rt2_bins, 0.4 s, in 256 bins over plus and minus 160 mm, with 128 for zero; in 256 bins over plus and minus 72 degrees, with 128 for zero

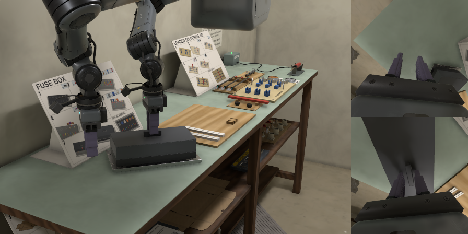R 250 6 109, 0 0 -100, 59 -81 0, 28. L 301 320 152, 0 0 -100, 59 -81 0, 36. Base. Camera -314 1338 649, 32 -89 -33, -94 -34 1

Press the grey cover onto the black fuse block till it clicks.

0 110 96 172 128 128 128 72 128 128 128 128 128 128 157 128 128 128
